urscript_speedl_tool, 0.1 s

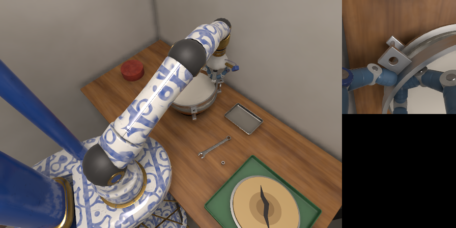R 149 731 665, 1 100 -6, -97 0 -26, 1, tips 0 -11 132, 5 6 132, -5 5 132. Base. Camera 1642, -6 83 55, 100 7 0

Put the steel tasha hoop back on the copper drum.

speedl(in_tool([-0.002, -0.008, 0.022, -0.09, -0.02, 0.00]), a=5)
rq_move(243)
set_thumb([0.000, 0.000, 0.000])
set_index([0.000, 0.000, 0.000])
set_middle([0.000, 0.000, 0.000])
set_base([0.000, 0.000, 0.00])
